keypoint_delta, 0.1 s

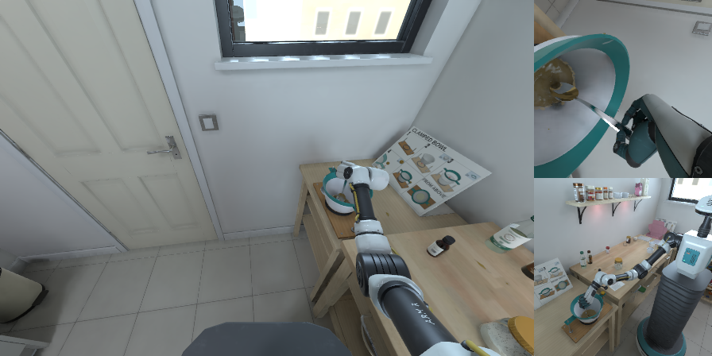R 377 534 638, 53 47 71, -84 19 50, 4, tips 18 32 107, 18 59 108, 7 44 65, -10 42 57, -22 41 52. Base. Head 0 41. Camera 719, 0 66 75, 100 0 0

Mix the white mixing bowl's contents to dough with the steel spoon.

R499499499497500502505499497t499503498i501494497m500500500r500499500l500500500 B500500500
